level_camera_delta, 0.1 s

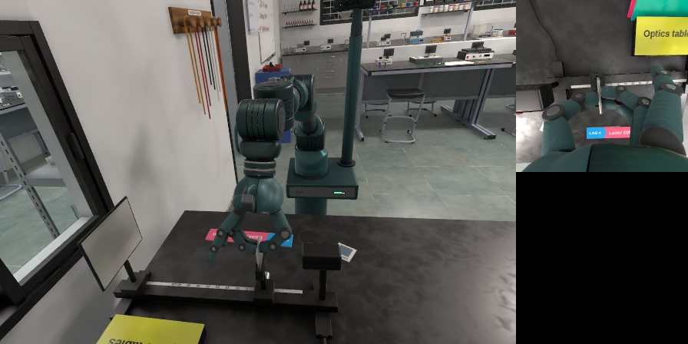R -35 375 387, -12 93 -34, -98 -6 16, 0, tips 0 -13 128, 35 78 145, 12 4 130, -12 4 130, -35 78 145. Camera 1437, -4 47 88, 100 9 0

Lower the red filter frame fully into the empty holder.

R500504500500500500501t500505497i500500500m500496498r500496497l500500500
